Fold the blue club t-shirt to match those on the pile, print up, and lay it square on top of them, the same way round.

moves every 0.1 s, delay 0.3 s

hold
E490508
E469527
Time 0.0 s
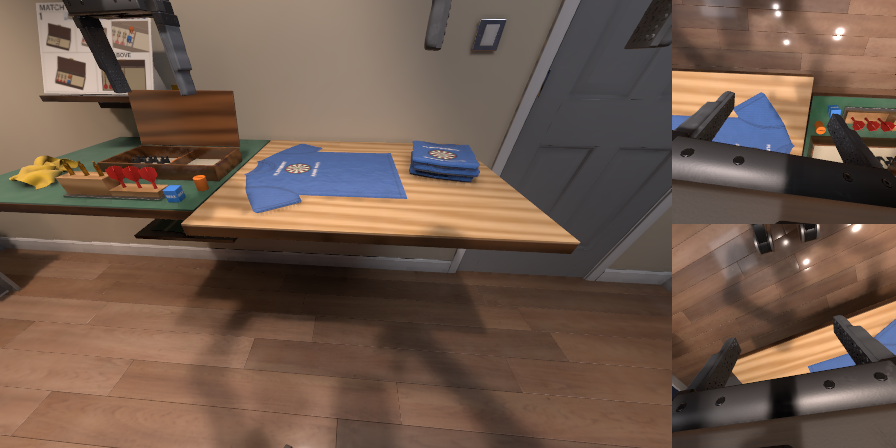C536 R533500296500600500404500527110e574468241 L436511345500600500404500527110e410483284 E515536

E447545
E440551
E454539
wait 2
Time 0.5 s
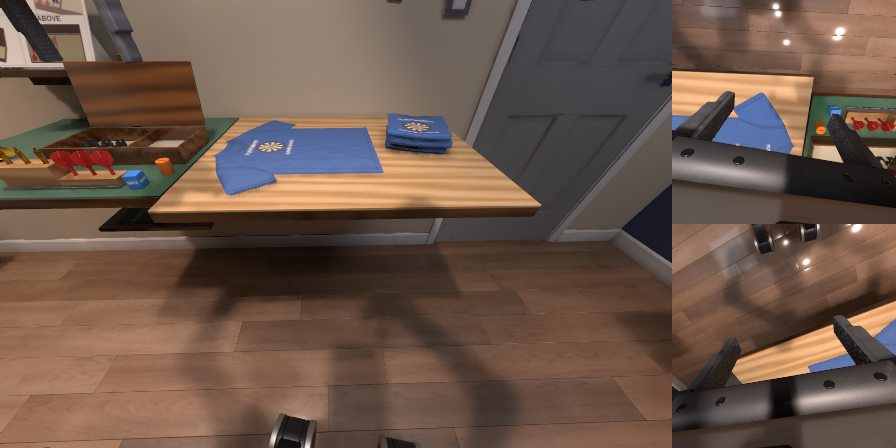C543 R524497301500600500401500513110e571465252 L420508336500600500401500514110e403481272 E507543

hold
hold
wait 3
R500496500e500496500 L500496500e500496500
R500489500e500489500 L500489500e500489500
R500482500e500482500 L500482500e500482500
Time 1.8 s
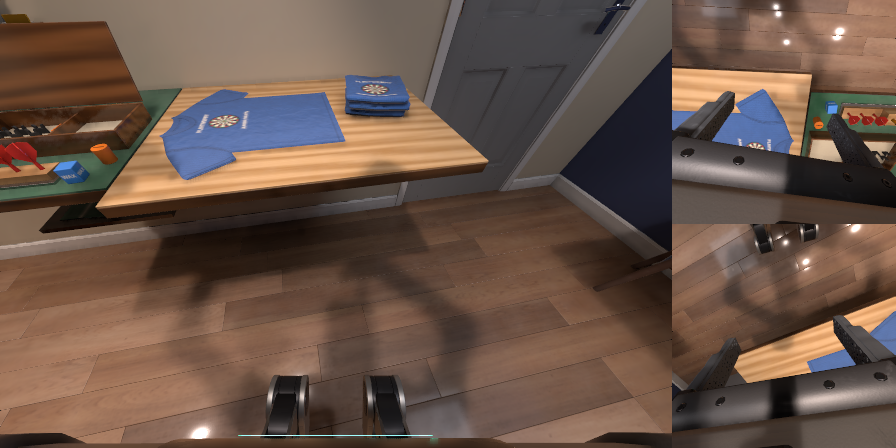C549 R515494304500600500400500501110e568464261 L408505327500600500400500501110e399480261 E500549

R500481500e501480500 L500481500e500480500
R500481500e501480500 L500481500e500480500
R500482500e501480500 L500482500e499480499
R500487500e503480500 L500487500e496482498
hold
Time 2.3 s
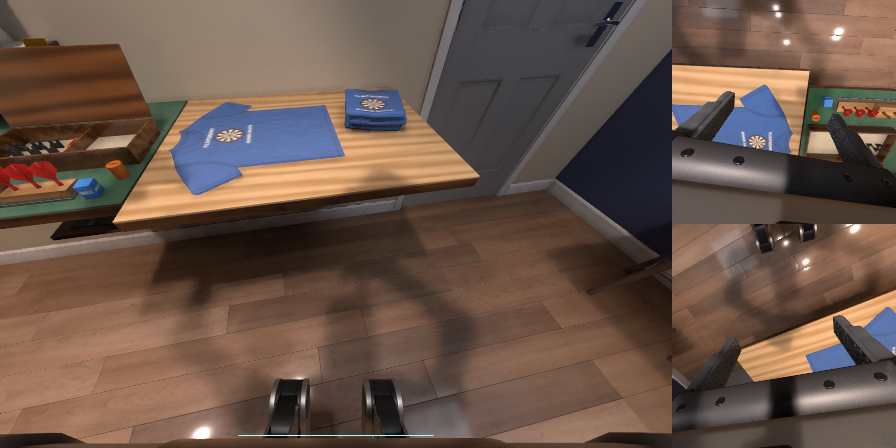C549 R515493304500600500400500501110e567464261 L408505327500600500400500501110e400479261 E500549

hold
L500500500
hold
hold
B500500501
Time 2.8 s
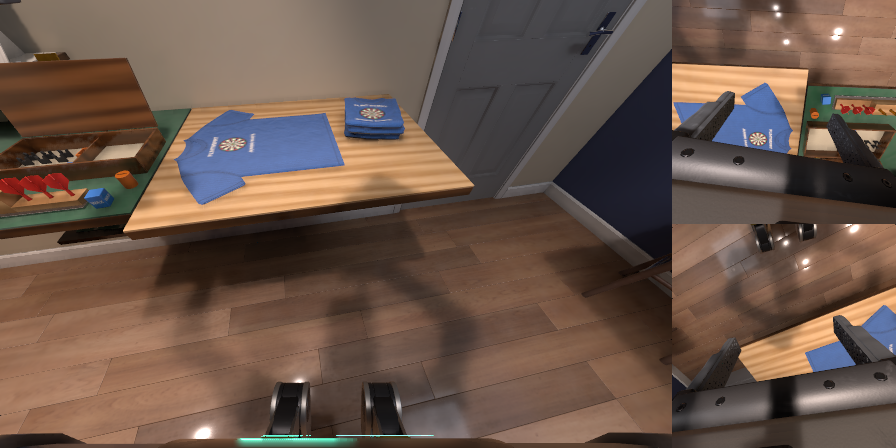C549 R515495304500600500400500501110e568463261 L408507327500600500400500501110e399479260 E500549

B502500506
B506500516
B510500528
R499500501 L499501500 B514501540
B518501549
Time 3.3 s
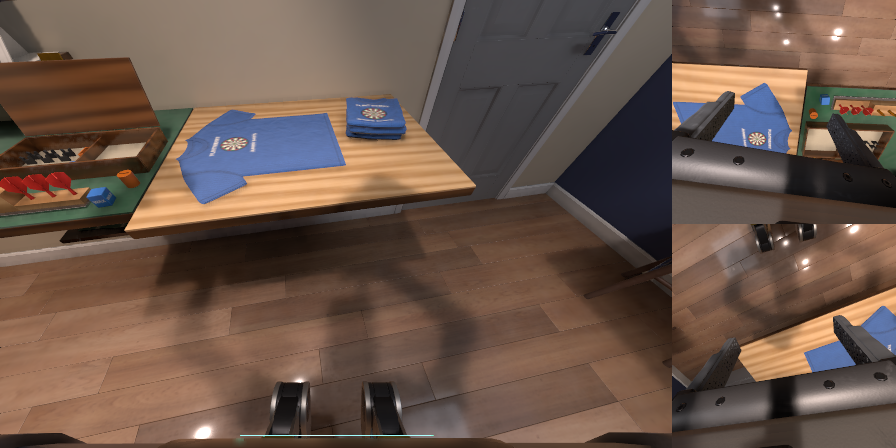C549 R515495304500600500400500501110e568463262 L408506327500600500400500501110e399479261 E500549

L498500500 B521501557
B523501565
B525502571
L499500499 B526502575
R499500500 B527502578
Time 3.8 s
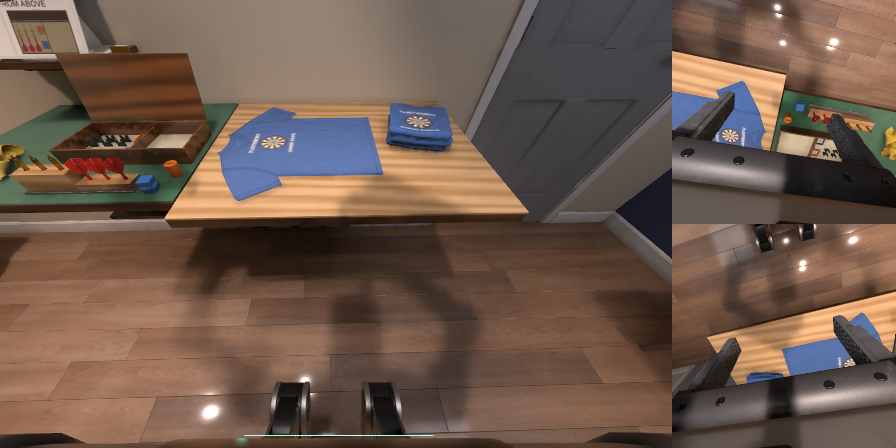C549 R514495304500600500400500501110e569463258 L407506327500600500400500501110e400479261 E500549

B528502579
B528502579
B527502576
B525502572
B523501567
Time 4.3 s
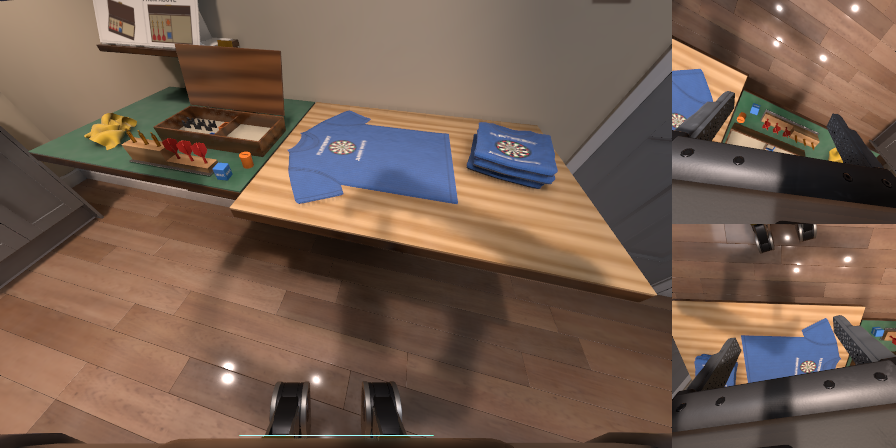C549 R514495304500600500400500501110e569463258 L407506326500600500400500501110e400479262 E500549

B521501561
B519501552
B515501543
L501500500 B511500533
L501499500 B507500522
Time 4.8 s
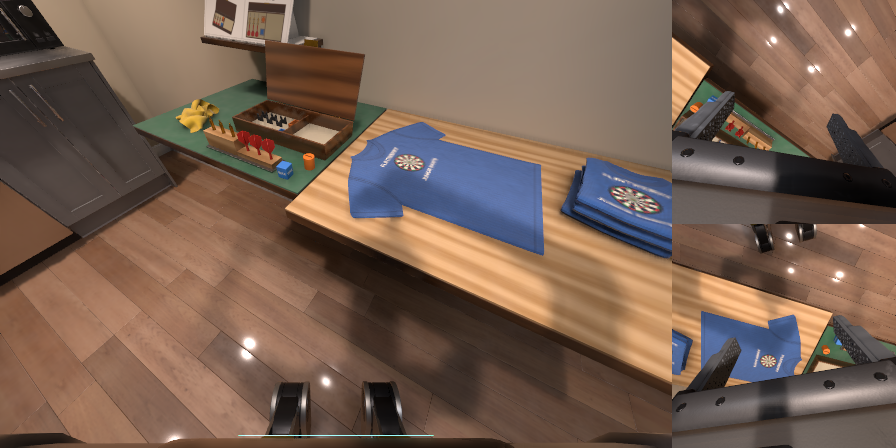C549 R514495304500600500400500501110e569463259 L407506326500600500400500501110e399479261 E500549

B504500510
R501500500 L501500501 B503500498
B506500485
B512500472
R501500502 L501500502 B518499460
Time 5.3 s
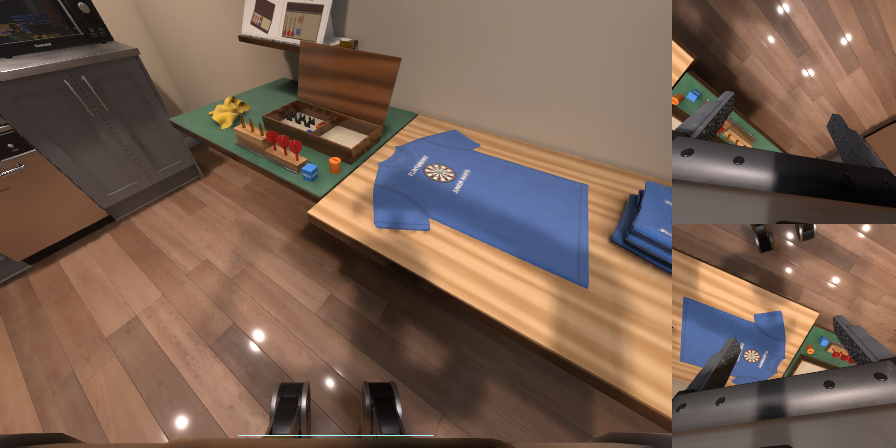C549 R514495304501600500400501501110e568463261 L408506327500600500400500501110e399479260 E500549

R501500502 B523499450
L502500501 B527499440
R501500500 B531498433
B533498428
L501500501 B534498425
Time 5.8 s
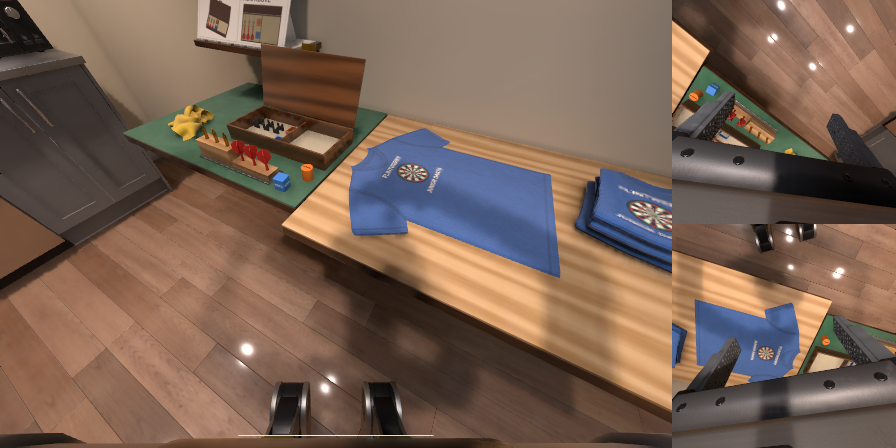C549 R515495304500600500400500501110e567463262 L408506327500600500400500501110e398479257 E500549

B534498424
B533497425
B531497430
B528498436
B525499445
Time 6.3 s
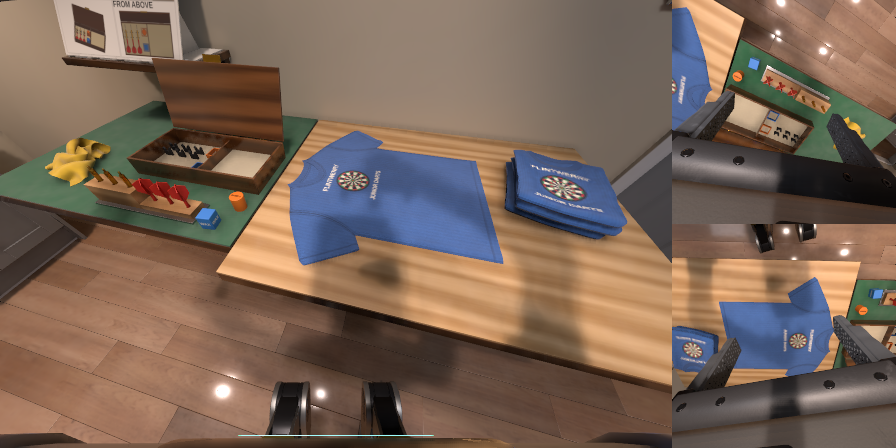C549 R515495304500600500400500501110e567463261 L408506327500600500400500501110e398479256 E500549

L499500499 B520499455
B515500466
B509500478
L499499498
R498500499 L498500498
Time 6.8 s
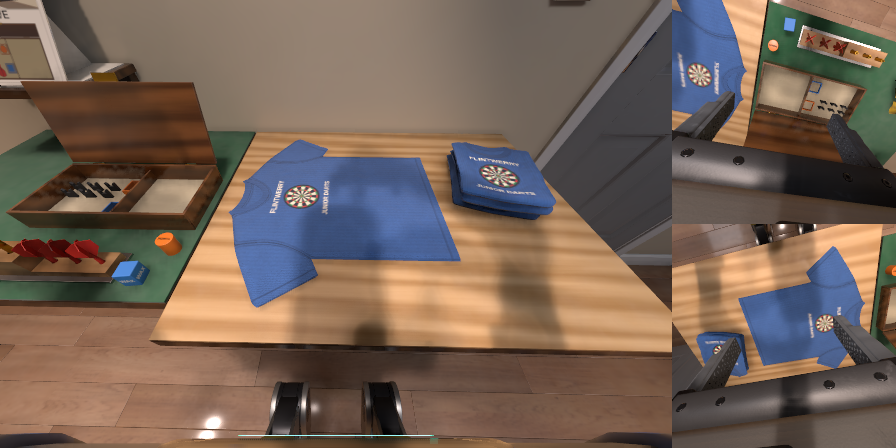C549 R515495304500600500400500501110e568463261 L408507327500600500400500501110e399479258 E500549

hold
hold
R501500501
hold
hold
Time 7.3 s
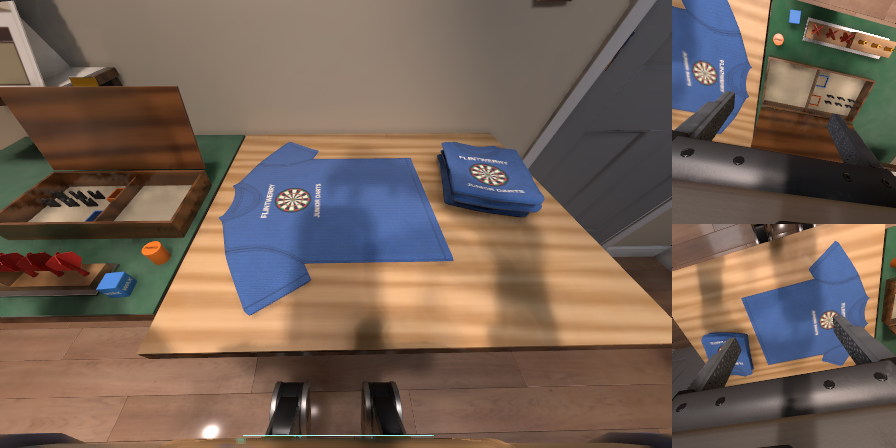C549 R514495304500600500400500501110e568463261 L408506327500600500400500501110e399479260 E500549

hold
R503506505500503500500
R505513510500506500496
R507517514500508500500
R508518515500510500494
R509520516500511500500e509507511
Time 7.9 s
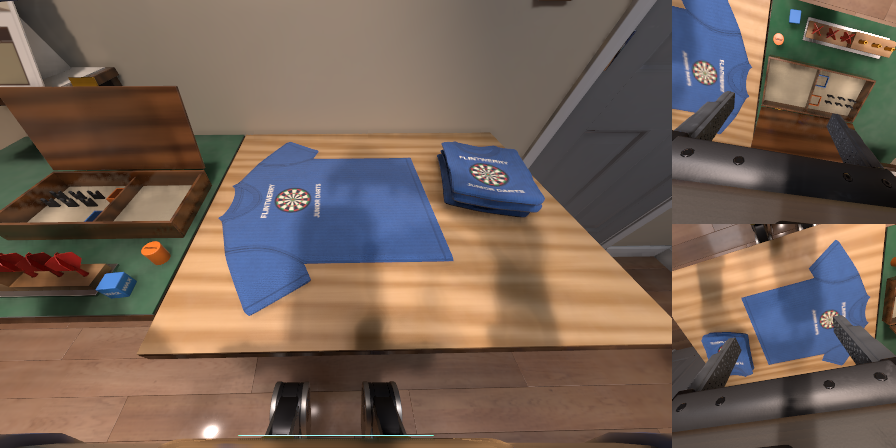C549 R515497305500600500400500504110e569464262 L408506327500600500400500501110e399479261 E500549

R509522518500511500497e510509513
R510524519500511500500
R511525520500513500497
R511527521500514500500
R512528523500514500496e508513516
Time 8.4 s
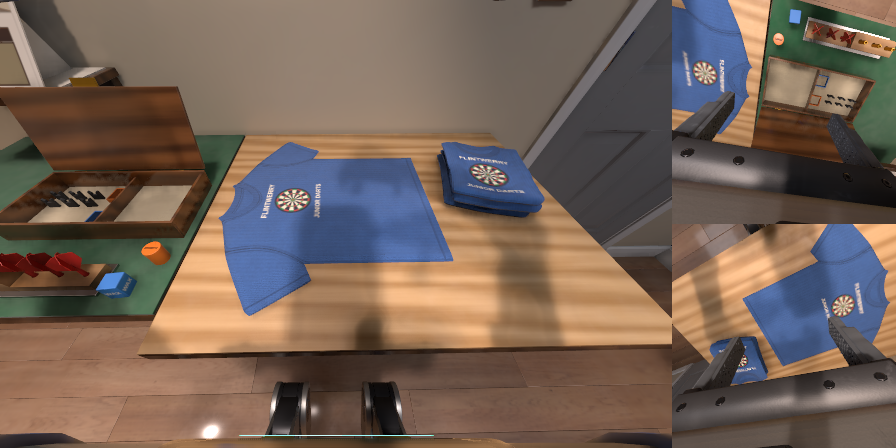C549 R519506313500600500402500521100e572467267 L408507327500600500400500501110e399479260 E500549

R513529524500514500500
R513530524500515500496
R513531525501516500500e506514515
R513531526501516500496e507518518
R514532526500516500500e505518518
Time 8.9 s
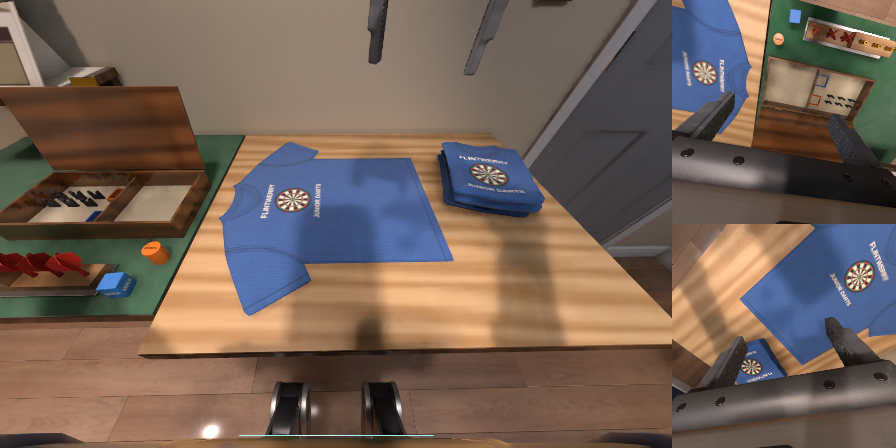C549 R527523326500600500412501547088e577474275 L408507327500600500400500501110e399479260 E500549

R514533526500516500496e505521519
R514533526500517500500e504521518
R514533526500517500496e503521517
R513532527501516500500e503524518
R513532526501516500497e503527517
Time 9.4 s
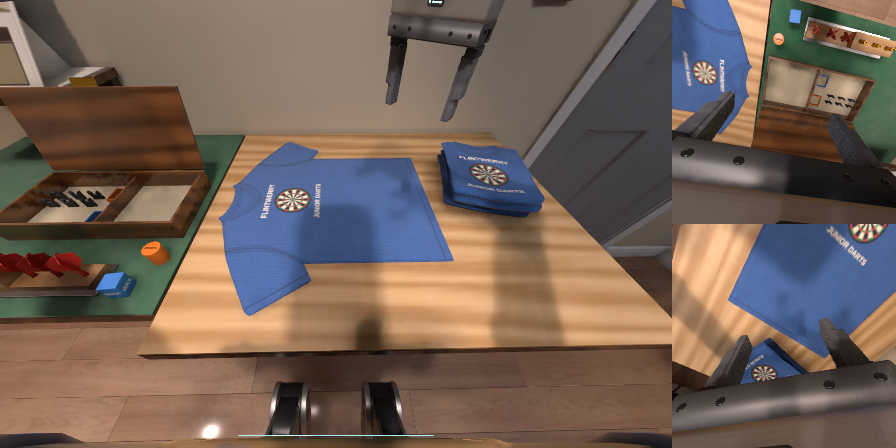C549 R533538339500600500428500569081e579482283 L408506327500600500400500501110e399479260 E500549

R513531525500516500500
R513530525500515500496
R512529524501514500500e496523514
R512529523501514500497e497525513
R512528522500514500500
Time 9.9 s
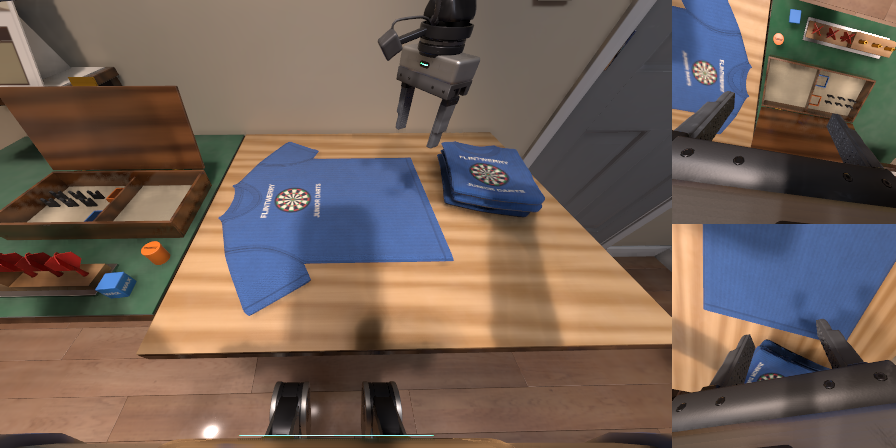C549 R541556353500600499453500588074e580495292 L408506327500600500400500501110e399479260 E500549

R511526521500513500500
R510524519501512500500
R510522518501511499495
R509521517500510499500
R508519515500510500500
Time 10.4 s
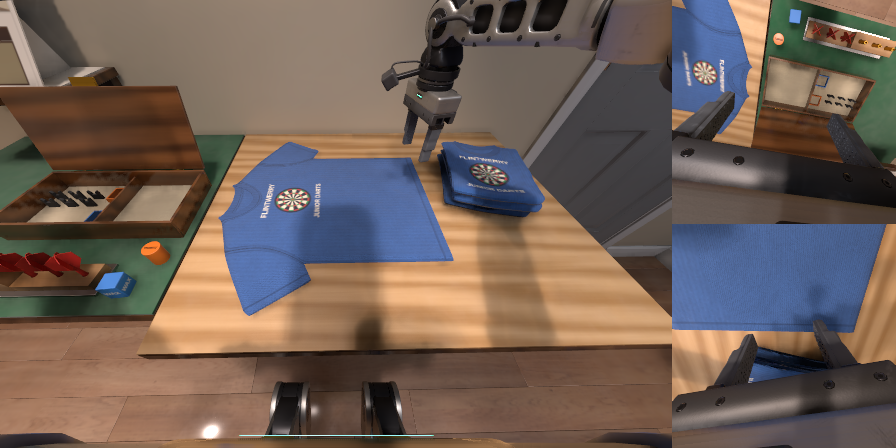C549 R548571365500600499477501597067e577507299 L408506327500600500400500501110e399479260 E500549

R507517513500509500500
R506514512501507500500
R503509507501504500500
hold
hold
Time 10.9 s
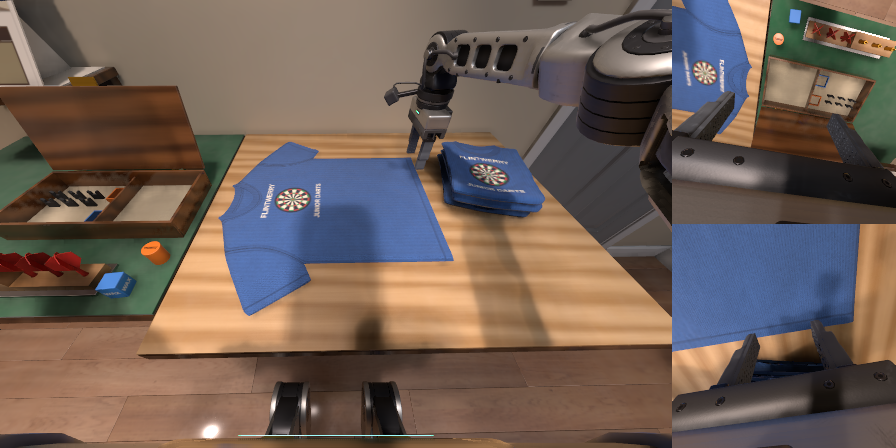C549 R552582373500600499497501600062e569519304 L408506327500600500400500501110e399479260 E500549

hold
L499500500
L496501498501499500500
L491502497501497500500
L487504495502496500500e494501490
L484506493502496500500e492501486
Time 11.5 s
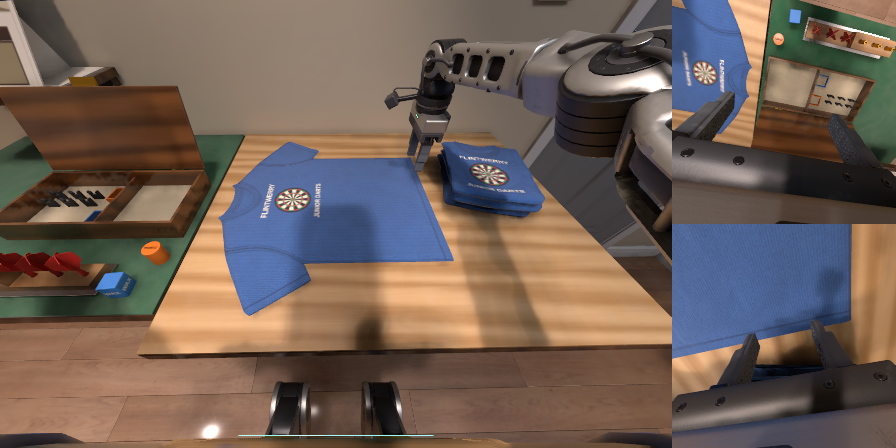C549 R553584375500600500500500600062e568521305 L408506327500600500400500501110e399479260 E500549

L481508491503495500500e489503483
L477511490503494499500e486506481
L475515489504493499500e485508479
L475519487504493498500e484510476
L477523486504493497500e483514476
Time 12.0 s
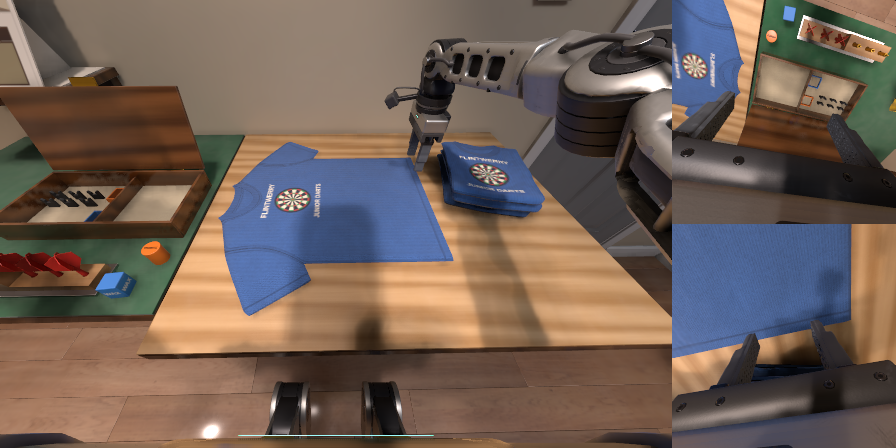C549 R553584375500600500500500600062e568521305 L400509324500600504400500494110e395480254 E500549

L479528487504493496500e482517476
L482534488504494495500e482521476
L488538489503496494500e482525477
L496542491503497492500e482529480
L506546494504499491500e483532482
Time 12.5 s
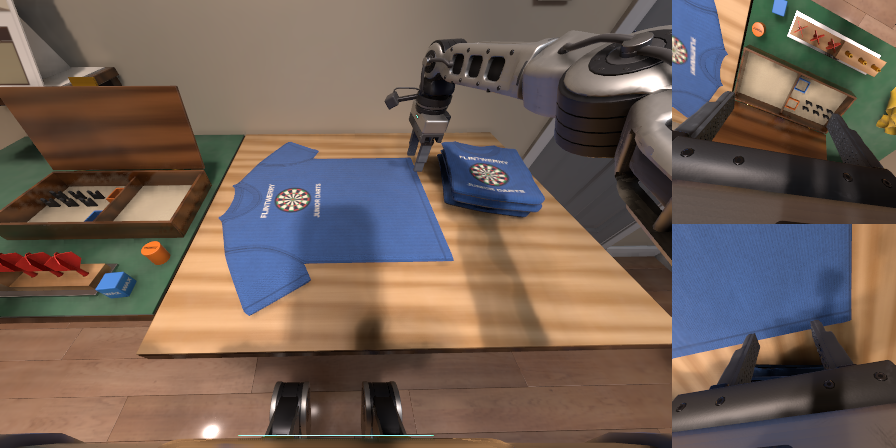C549 R553584375500600500500500600062e568521305 L387520317504599512402506481110e385487242 E500549

L516548497505501490500e484536485
L528547501505503489500
L540545504504506488500e488538497
L551542505505508487500e490539503
L559534506505510487500e492538509
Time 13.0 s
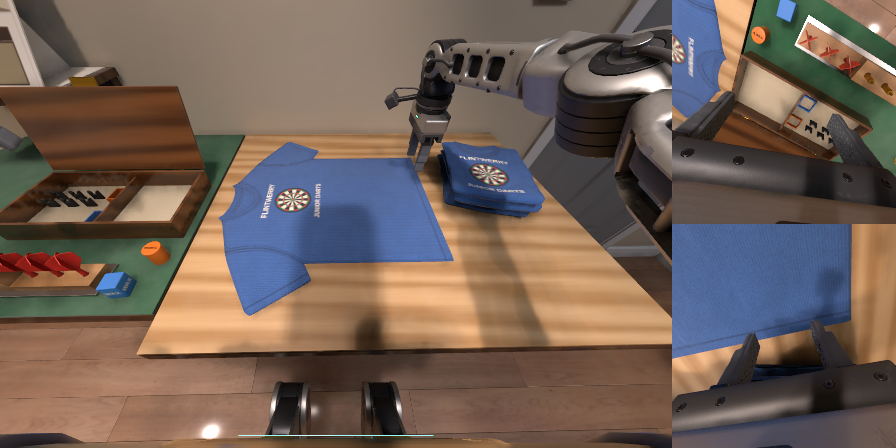C549 R553584375500600500500500600062e568521305 L389546313521596520405525480110e374507231 E500549

L554523506505512490500e494537516
L538514507503513494500e497534521
L526506510503514498500e500530526
L522503512503515500500e502525531
L523500513503517502500e505520534
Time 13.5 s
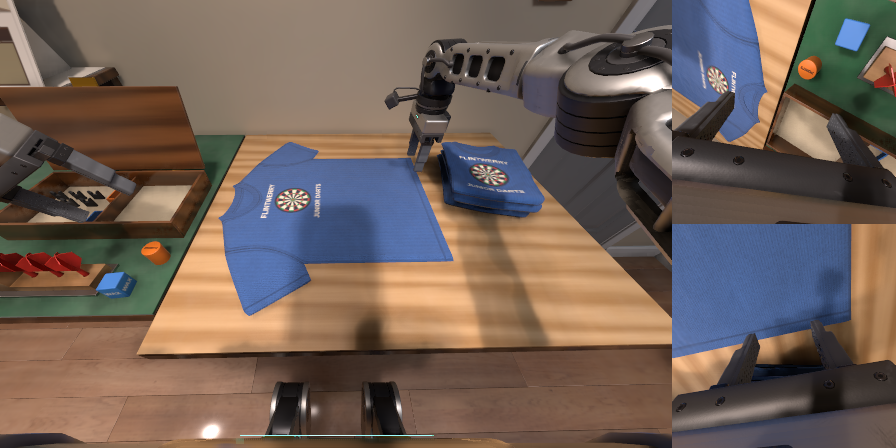C549 R553584375500600500500500600062e568521305 L414564316543588522410544497110e371524235 E500549

L523498514504518505500e507513536
L523498515506520508500e509509536
L522497519511526511500e512504538
L521497523515532515500e515498540
L520496525517534518500e516493538
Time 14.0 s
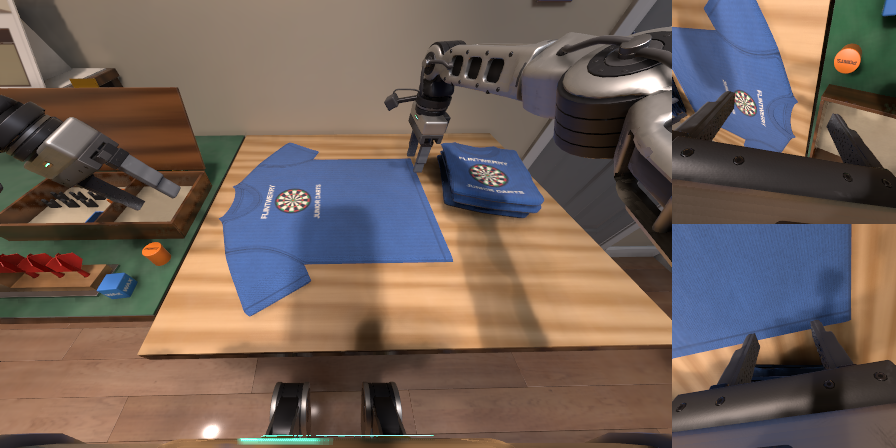C549 R553585375500600500500500600062e568521305 L428566322547587513413542526110e373537251 E500549

L519494524517533518500e515490532
L517491522516531518500e515488528
L514489520514529518500e516487526
L513488519512526518500e516486524
L511489516510522517500e515486519
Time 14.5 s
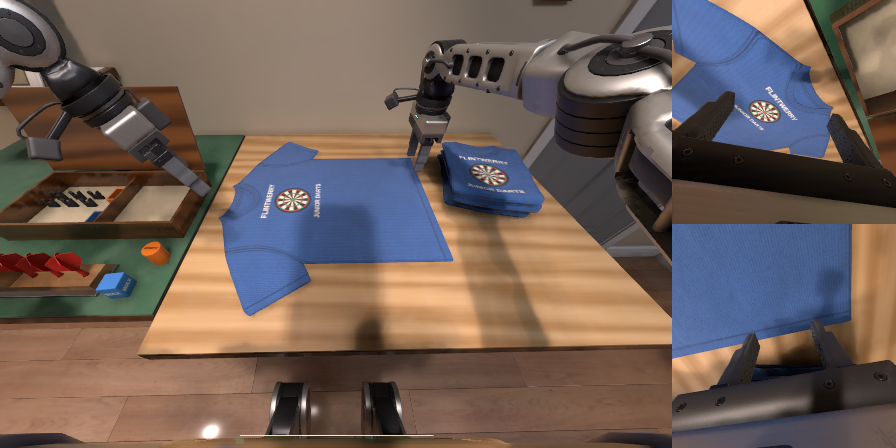C549 R553584375500600500500500600062e568521305 L440563335527595517441502581110e383533274 E500549

L509489514509519515500e513485515
L508489512507516513500e511488512
L506490509506512510500e510490510
L504493506504509508500e506493506
L503495504503506506500e505493504
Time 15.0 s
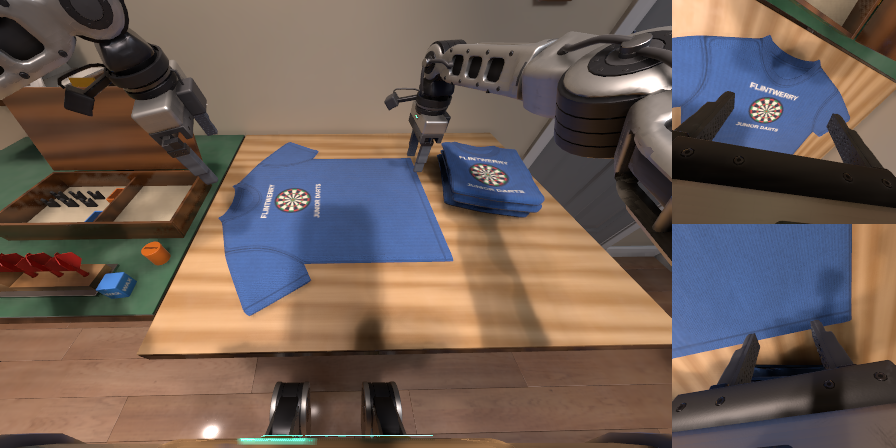C549 R553584375500600500500500600062e568521305 L446557343508596528481474595110e389527283 E500549

L502497503e503495502
Le501500501
R500499501
hold
hold
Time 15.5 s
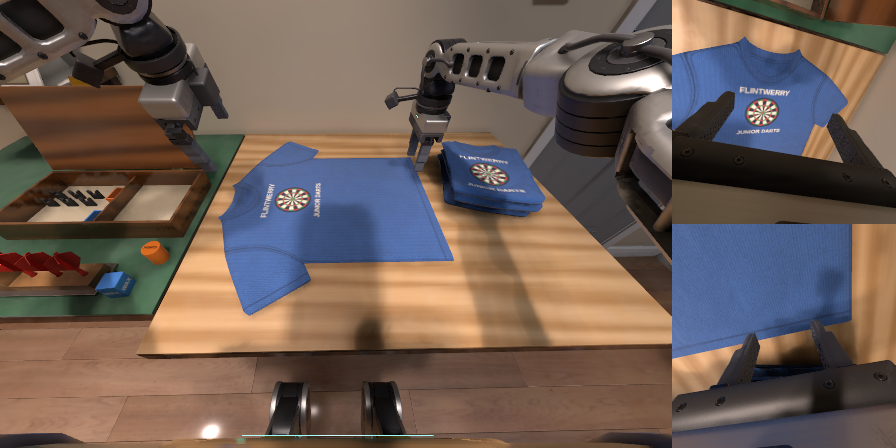C549 R553584375500600500500500600062e568521305 L448553346500594534500466594110e393523286 E500549

R500501500 L501503506499500500496
R500502500 L502507513497500500490
R501504501 L503510518495500500500
R501505501 L503512519495500500492
R500505500 L502514520495500500500
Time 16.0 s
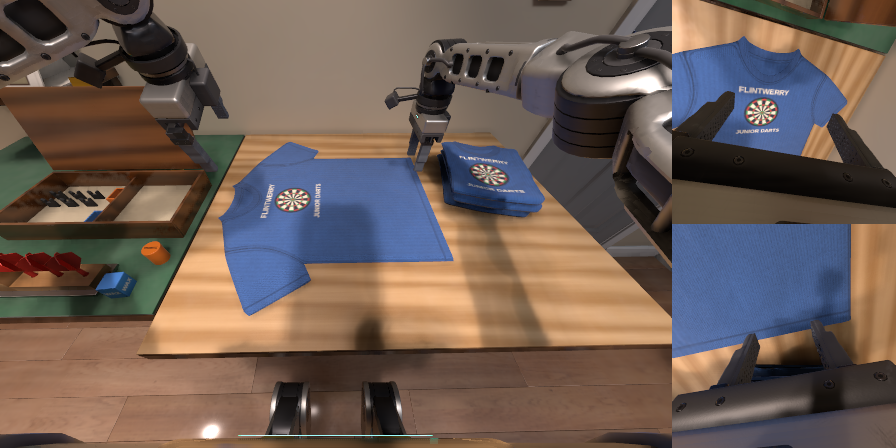C549 R553584375500600500500500600062e568521305 L448554347500594534500466594109e394524287 E500549

R500505500 L502516521495500500492
R501505501 L502518522494500500500
R501506501 L502520522493500500491
R500506500 L501521521493500500500
R500506500 L501522520493500500491
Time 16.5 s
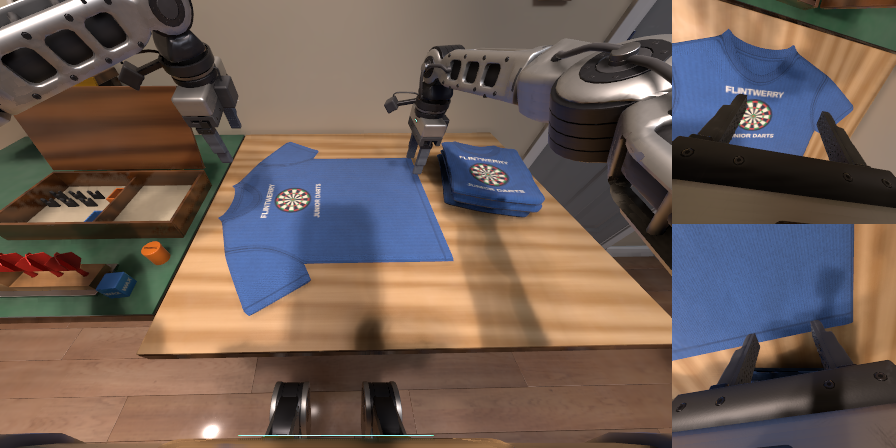C549 R554587375500600500500500600062e567523305 L450561358500597524500476597084e402525294 E500549

R501506501 L500524517493500500500
R501507501 L500524515494500500494
R500506501 L500524513494500500500
R500506500 L500524512495500500500
R501506500 L499524510497500500500
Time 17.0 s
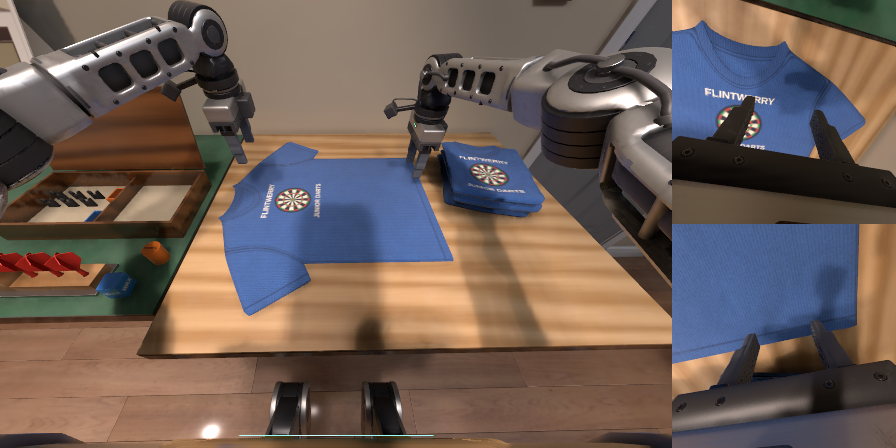C549 R554590376500600500500500600062e567525305 L451573368500599510500490599066e414529301 E500549

R501505500 L497524508498500500500
R500504501 L497523507
R500504501 L497521506499500500500
R501504500 L497519504
R501503500 L498516502499500500500
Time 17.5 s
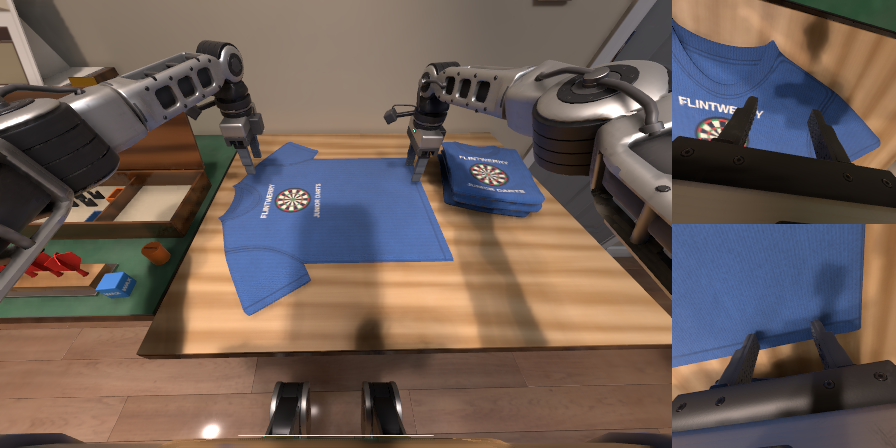C549 R554593376500600500500500600062e566527305 L450586374500600502500498600060e426534305 E500549

R500502500 L499509501
hold
R500500500500500500497
R500500500500500500496
hold
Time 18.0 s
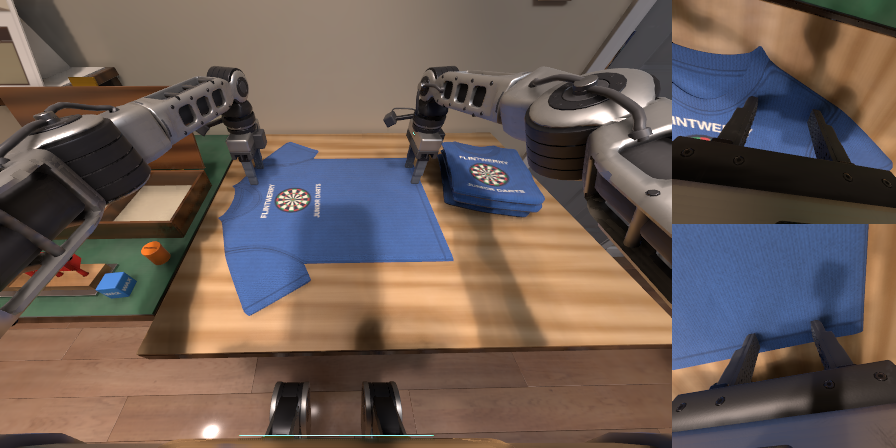C549 R554595376500600500500500600062e565529306 L449595376500600500500500600060e432538306 E500549

hold
hold
R500502500 L500502500
R500503500500500500503 L500504500
R500504500 L500505500
R500504500 L500504500
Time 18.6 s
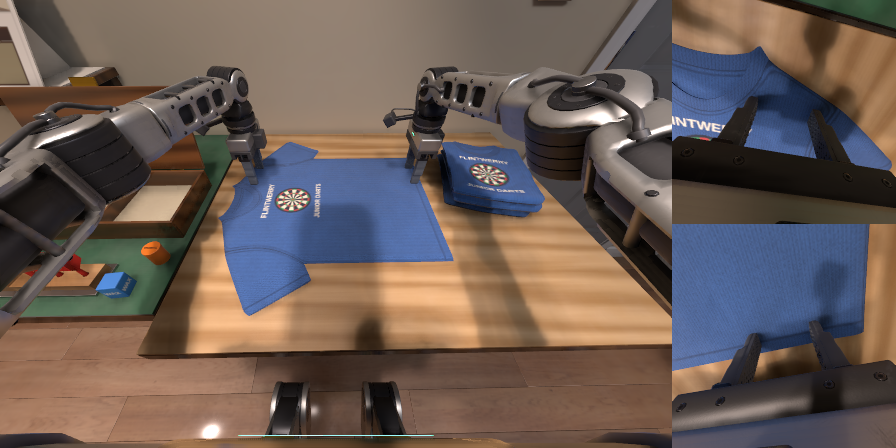C549 R554595376500600500500500600058e565529306 L449595376500600500500500600060e432538306 E500549

R500505500 L500504500
R500506500
L500505500
hold
hold
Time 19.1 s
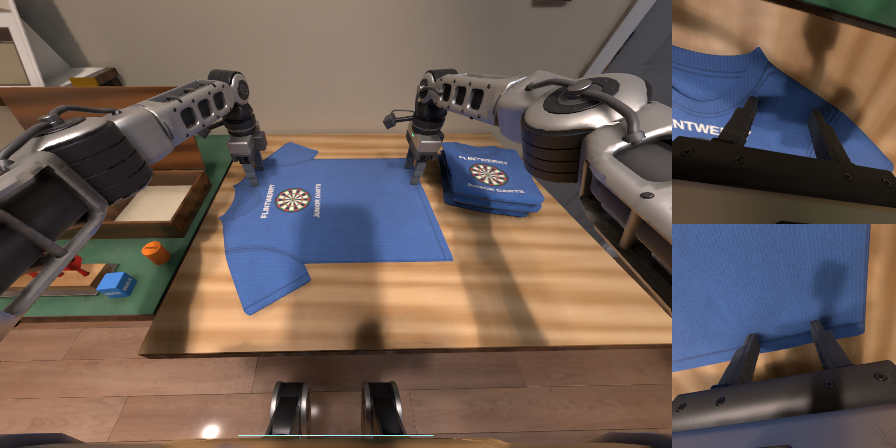C549 R554596377500600501500499600060e565530306 L449596377500600500500500600060e432538307 E500549

R500506500499500500494 L500504500500500500494
hold
hold
R500505499500500500497
hold
hold
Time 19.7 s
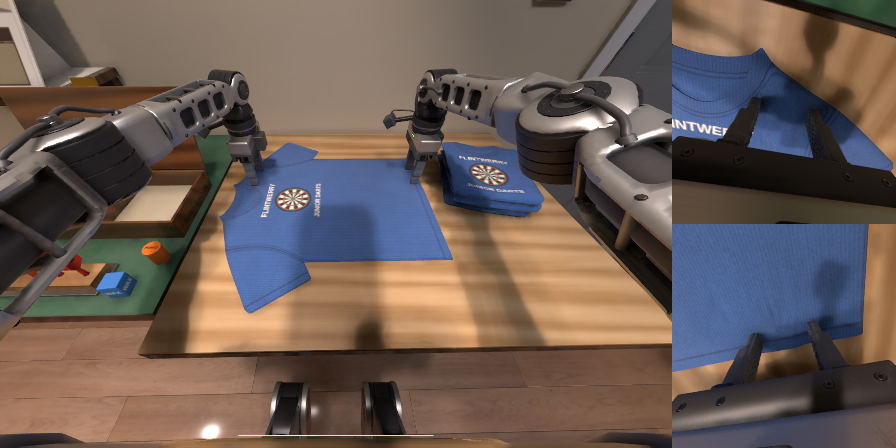C549 R554596377500600500500500600055e564530306 L449596376500600500500500600054e432538307 E500549

hold
R500506500499500500496 L500504501500500501494
hold
hold
hold
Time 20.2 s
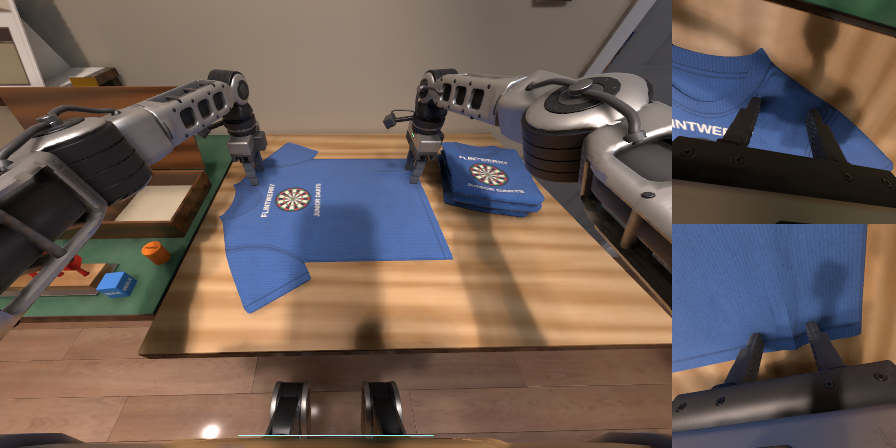C549 R554596377500600500500500600048e565530306 L449596376500600500500500600054e432538306 E500549

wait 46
R500505500500499500494 L500504501500500500493
hold
hold
hold
R500506500499500500494 L500504500500500500494
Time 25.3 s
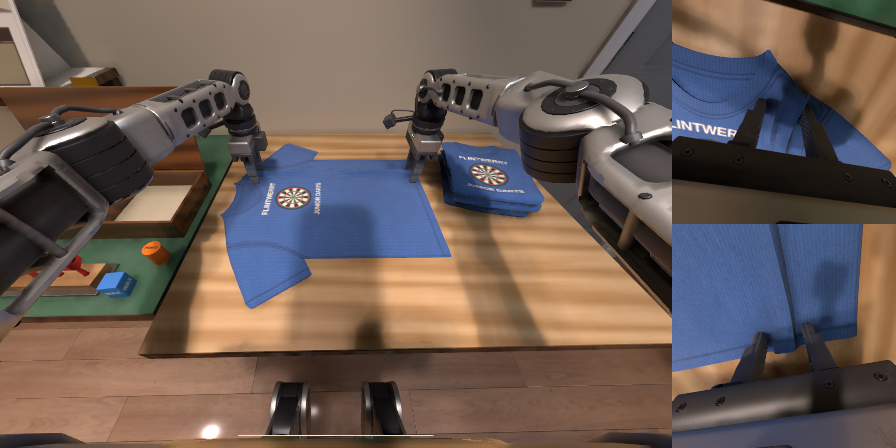C549 R554596377500600500500500600042e564530306 L449596377500600500500500600042e432538307 E500549

hold
R500505500500500500500
hold
R500506500500500500494 L500504501499500500494
hold
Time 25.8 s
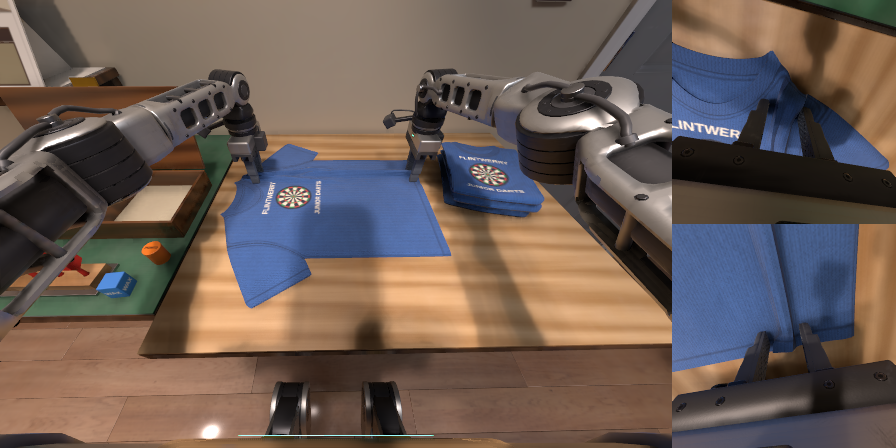C549 R554596377500600500500500600036e564530306 L449596376500600500500500600036e432538307 E500549

R500505500499500500497
hold
R500506500500500500496 L499504500500500500494
hold
hold
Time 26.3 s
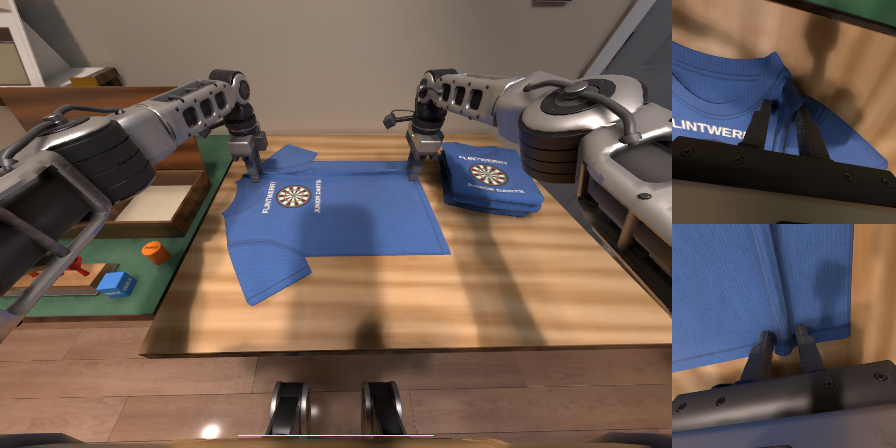C549 R554596377500600500500500600028e564530306 L449596377500600500500500600030e433538307 E500549

hold
R500506500499500500493 L499504500500500500494
hold
hold
hold
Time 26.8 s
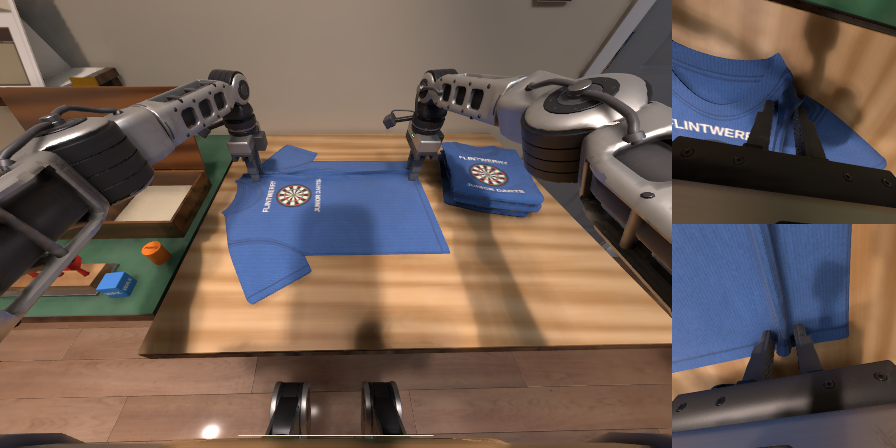C549 R554596377500600501500499600018e565530306 L449596377500600500500500600018e432538307 E500549

R500505499500500500494 L500504501499500501493
hold
L500504500500500500500
L499504500
R500506500499499500494 L499504500500500500494
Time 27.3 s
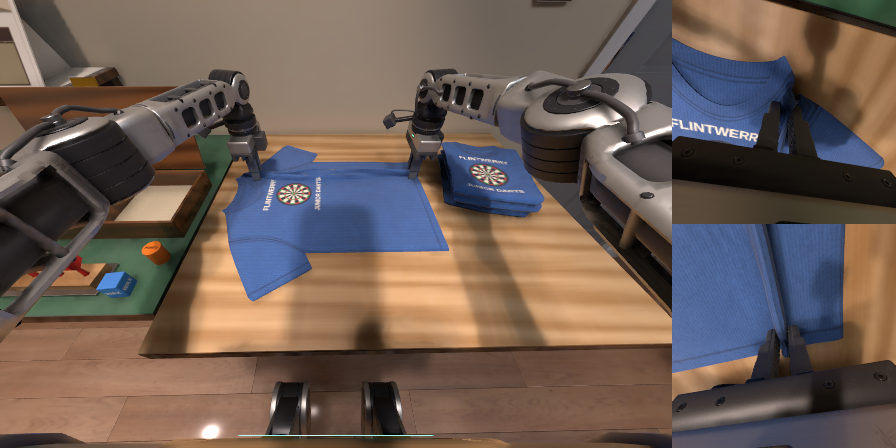C549 R554596377500600501501499600012e565530306 L449596377500600500500500600012e433538307 E500549

R500506500499499500494 L499504500500500500494
hold
hold
hold
R500506500500500500490 L499504500499499501490
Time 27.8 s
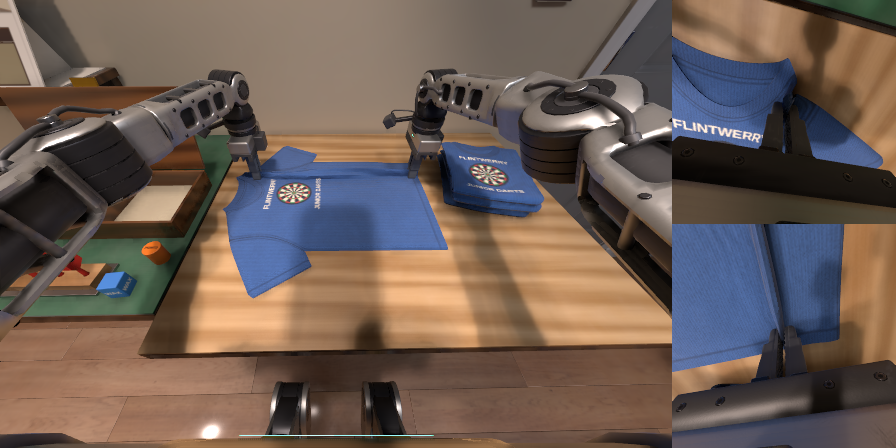C549 R554596377500600500500500600005e564530306 L449596377501600501501499600005e432538307 E500549

hold
hold
R500506500499500500500
hold
hold
hold
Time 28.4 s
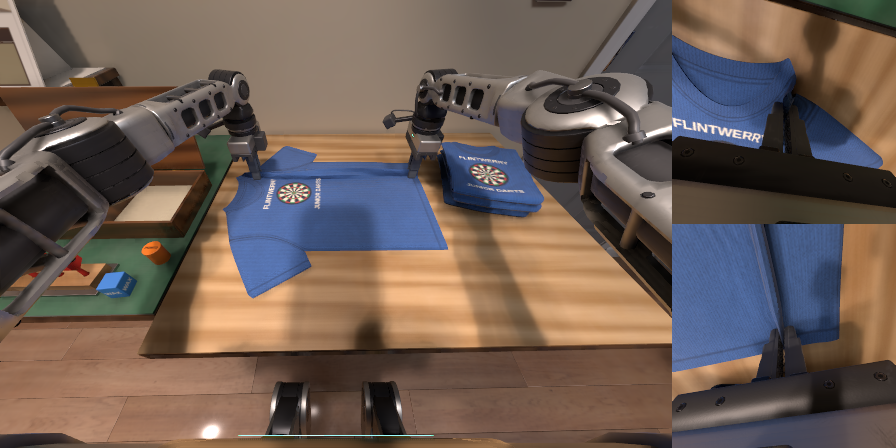C549 R554596377500600501500499600004e564530306 L449596377500600500500500600005e432538307 E500549

R500500499500500500500 L500498500500500500500
R500494499 L499492500501500500500
R501486499501500500500 L499485500e491490498
R500480499502500500500 L499481499501500500500
R500477499502500500500 L501478499502500500500
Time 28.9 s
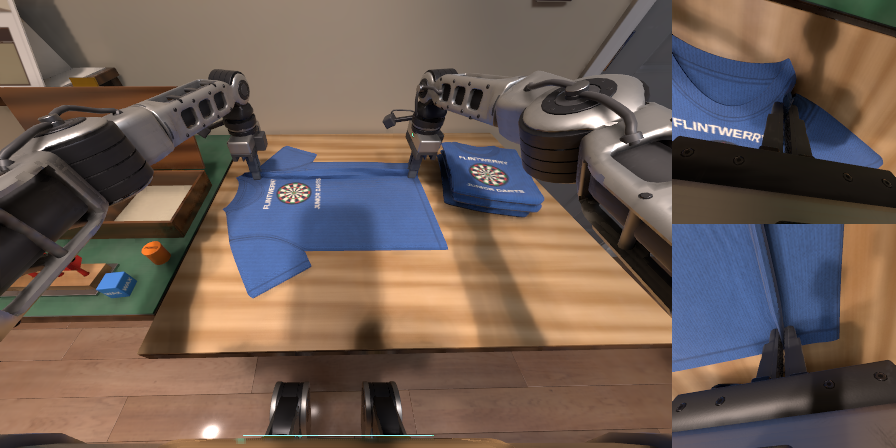C549 R554595376500600500500500600004e565529306 L449596376500600500500500600005e432538306 E500549

R500477500502500500500 L500477499502500500500
R500475500503500500500 L499474500503500500500
R501474500504500500500 L500473500504500500500
R501472500505500500500 L500472500505500500500
R500472500506500500500 L500473501506500500500
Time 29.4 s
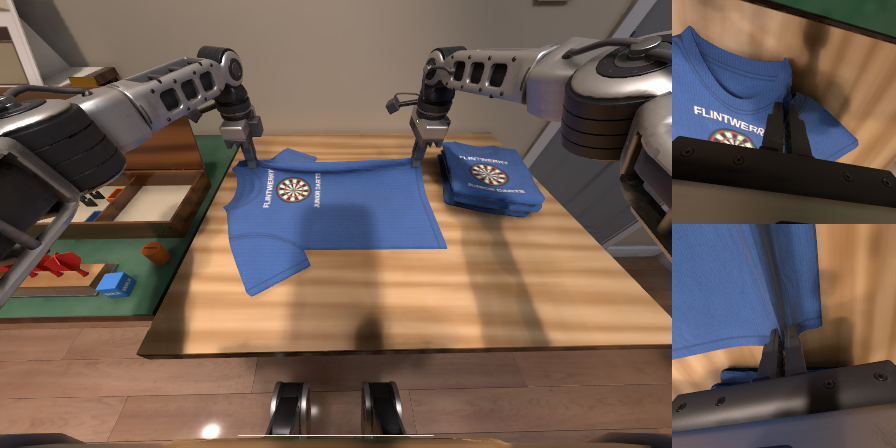C549 R554584376500600504500496600004e571519304 L449584376500600504500496600005e426532305 E500549

R500472501506500500500 L500473501506500500500
R500473501505500501500 L500473501506500500500
R499474501505500501500 L500474501505500500500e492486495
R500476501505500500500 L500476500505500500500
R500478501505500500500 L500477501504500500500
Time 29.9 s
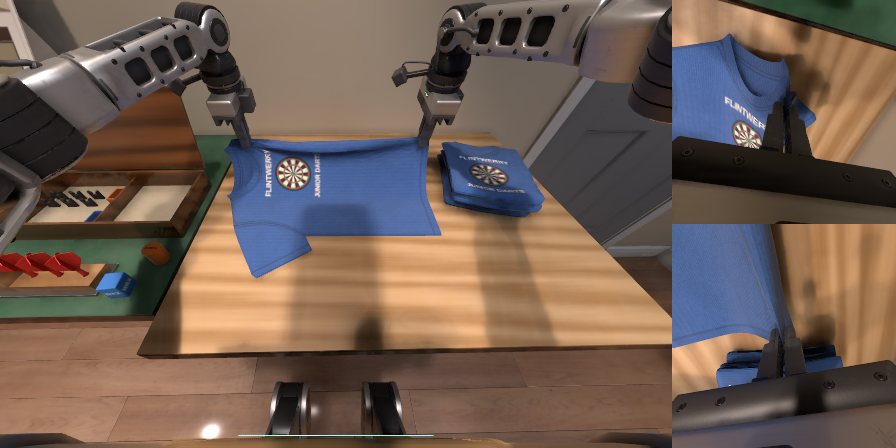C549 R554569376500599514500486599004e577509300 L449569376500599514500486599005e420526303 E500549

R500480501504500500500 L500480501504500500500
R501483501503500500500 L500483501504499500500
R500486501503500500500 L499486501503499500500
R500492500 L500492500
R500497500
